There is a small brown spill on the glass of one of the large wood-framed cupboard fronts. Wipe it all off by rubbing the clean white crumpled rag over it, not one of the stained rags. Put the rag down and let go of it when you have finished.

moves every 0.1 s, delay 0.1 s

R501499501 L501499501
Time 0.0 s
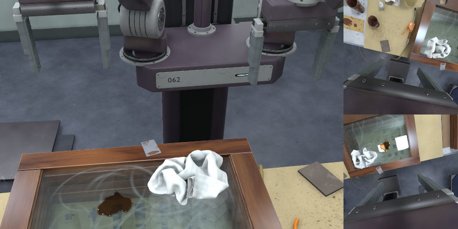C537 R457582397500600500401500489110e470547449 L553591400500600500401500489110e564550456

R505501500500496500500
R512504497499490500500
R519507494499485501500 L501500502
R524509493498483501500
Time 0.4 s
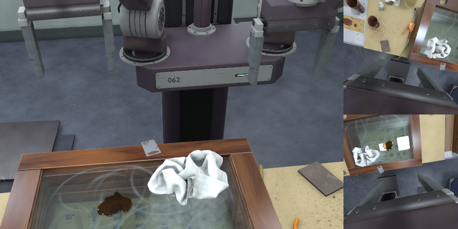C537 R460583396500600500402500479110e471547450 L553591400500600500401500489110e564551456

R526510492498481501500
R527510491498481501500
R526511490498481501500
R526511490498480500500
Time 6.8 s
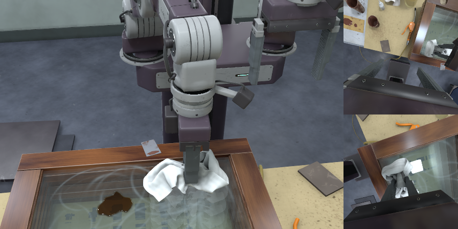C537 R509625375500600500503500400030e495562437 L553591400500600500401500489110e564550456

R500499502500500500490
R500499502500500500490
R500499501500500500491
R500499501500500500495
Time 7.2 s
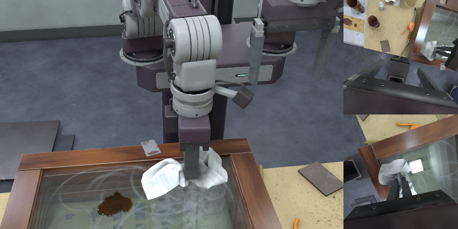C537 R509625375500600500503500400009e495562437 L553591400500600500401500489110e564550456

hold
hold
hold
R500498501499500500500
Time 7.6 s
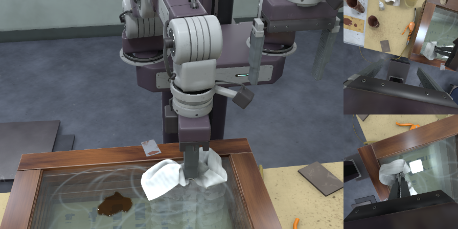C537 R509625375500600500503500400005e495563437 L553591400500600500401500489110e564550456

R496492499497500500490
R491485496494500500500
R480482490492500501500
R471485484490500501500
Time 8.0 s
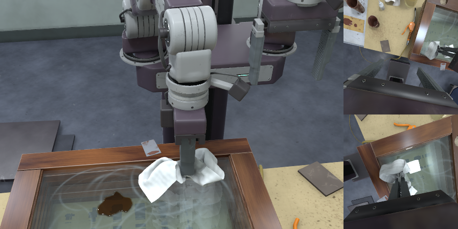C537 R506621373500600495503495400005e494559439 L553591400500600500401500489110e564550456

R465493480490500501500
R464502480490500500500
R469512483491500500500
R477517487493500501500
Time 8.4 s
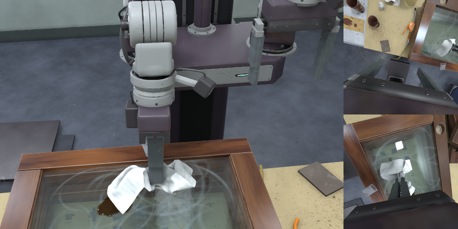C537 R492620365500598481503481402005e487555441 L553591400500600500401500489110e564550456

R486516492
R493512496
R498507499499500500500
hold
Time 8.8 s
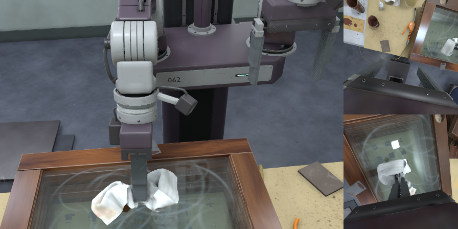C537 R486626362499597477503477403005e484555441 L553591400500600500401500489110e564550456

hold
hold
R490501495
R478501489
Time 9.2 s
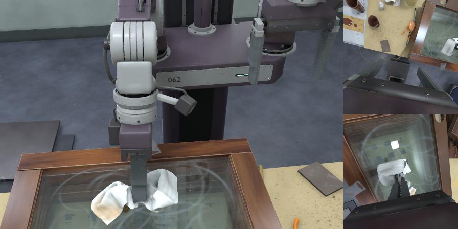C537 R486626362499597476503477403005e484554441 L553591401500600500401500489110e564551456

R464502489
R455502493
R458501501
R469501508
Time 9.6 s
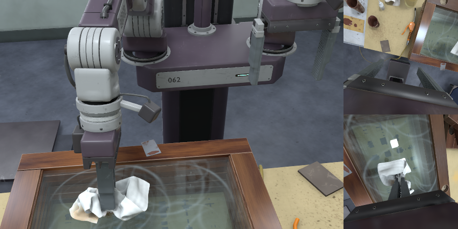C537 R473627358499597477503477403005e478559437 L553591400500600500401500489110e564551456

R492500513
R515501515
R536501514
R547500510
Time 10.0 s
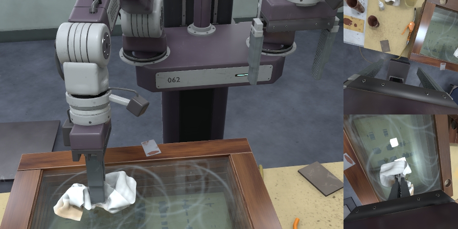C537 R470627362499597476503476403005e476555441 L553591401500600500401500489110e564551456

R544501502
R532501494
R509501485
R487501481
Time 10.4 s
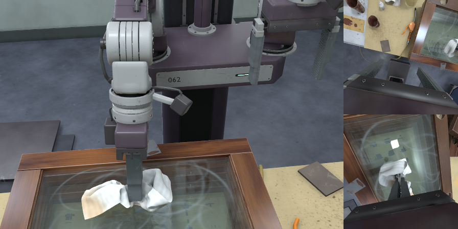C537 R485627362498597477503477403005e483554442 L553591401500600500401500489110e564551456

R466501484
R455501491
R457500504
R468500514
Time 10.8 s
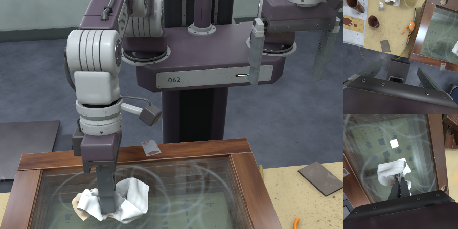C537 R471627356500597477503477403005e478562436 L553591400500600500401500489110e564550456

R491500522
R514500524
R535500519
R546501510
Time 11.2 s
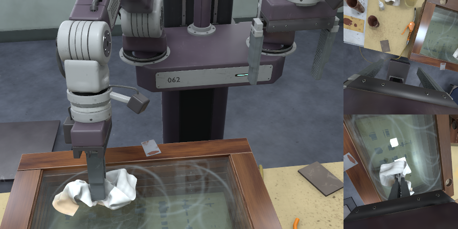C537 R468627363499597476503476403005e476553443 L553591401500600500401500489110e564551456

R543501498
R535499490
R528494494502500499500
R526489504503500499500
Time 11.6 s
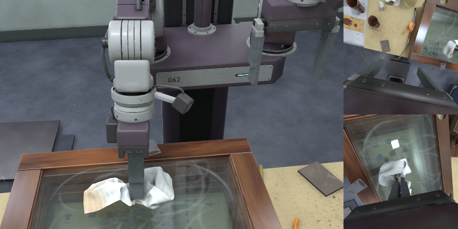C537 R485627363498597477503477403005e484553442 L553591401500600500401500489110e564551456

R528486512504500499500
R531485515504500499500
R533490515505500498500
R533496515505500498500
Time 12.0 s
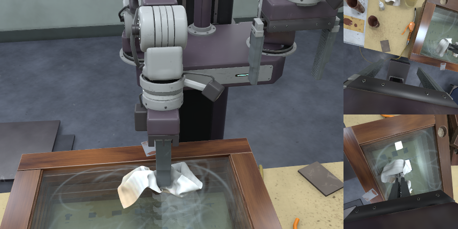C537 R497622366499598482503482402005e489554442 L553591401500600500401500489110e564550456

R529503514506500499500
R524507512505500499500
R517510508504500499500
R510509506503500499500
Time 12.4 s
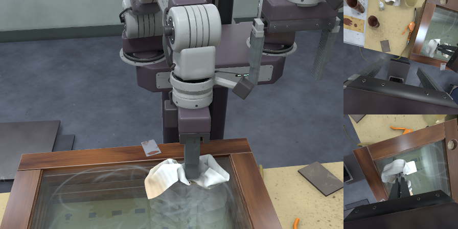C537 R510623372501600490502490401005e494556441 L553591400500600500401500489110e564551456

R505505504
R502501502
hold
hold
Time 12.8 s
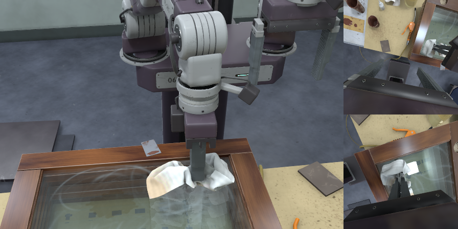C537 R512625373502600492502492400005e496558440 L553591400500600500401500489110e564550456

hold
hold
R500499501501500500540
R500499501501500500540
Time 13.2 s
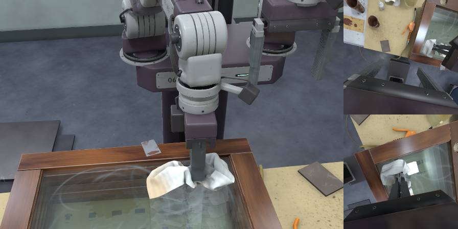C537 R512625373502600492502492400005e496558440 L553591400500600500401500489110e564550456

R500500501500500500540
R500500501500500500540
R500499501500500500536
hold
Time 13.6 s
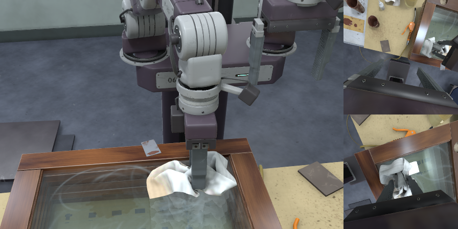C537 R512625373502600493502493400060e496559439 L553591400500600500401500489110e564550456

hold
hold
R500497502
R500491502
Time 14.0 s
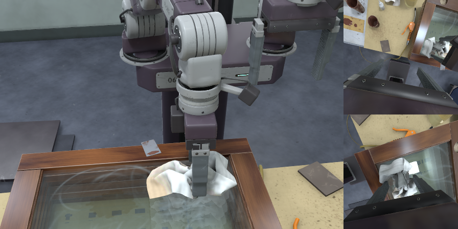C537 R512625373502600493502493400080e496559439 L553591400500600500401500489110e564550456

R500483501499500500500
R500472501497500499500
R499462504496500499500
R498456510496500499500
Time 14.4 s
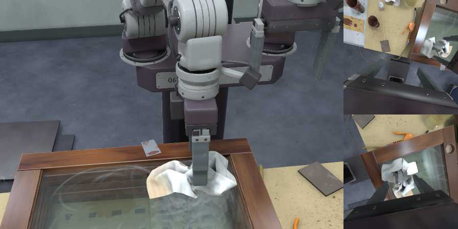C537 R512616373502600490502490400080e495558440 L553591400500600500401500489110e564550456

R497458515497500499500
R496466517
R496477515
R498489509501500501500
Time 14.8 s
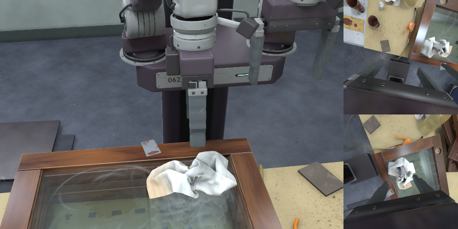C537 R511600378504599487502486401080e494550446 L553591401500600500401500489110e564550456

hold
hold
R500499501
hold
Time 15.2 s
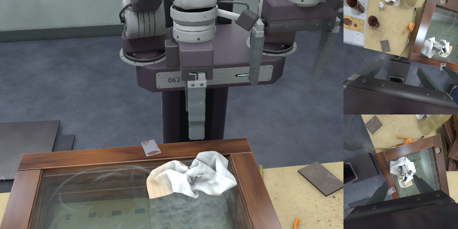C537 R510599379503599488502487401080e494549447 L553591400500600500401500489110e564551456

hold
hold
hold
hold
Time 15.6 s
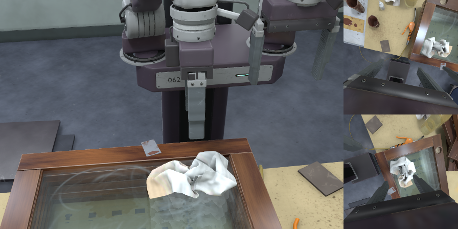C537 R510599379503599488502488401080e494550447 L553591401500600500401500489110e564550456

hold
hold
hold
hold
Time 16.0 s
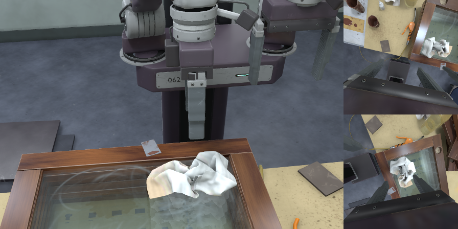C537 R510599379503599488502488401080e494550447 L553591400500600500401500489110e564551456

hold
hold
hold
hold
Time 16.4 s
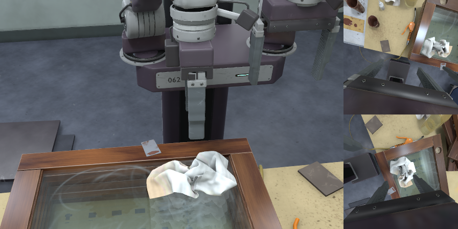C537 R510599379503599488502487401080e494550447 L553591400500600500401500489110e564551456

hold
hold
hold
hold
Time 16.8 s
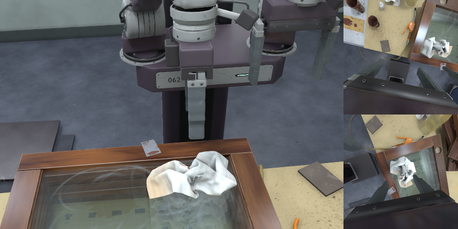C537 R510599379503599488502487401080e494550447 L553591400500600500401500489110e564551456

done
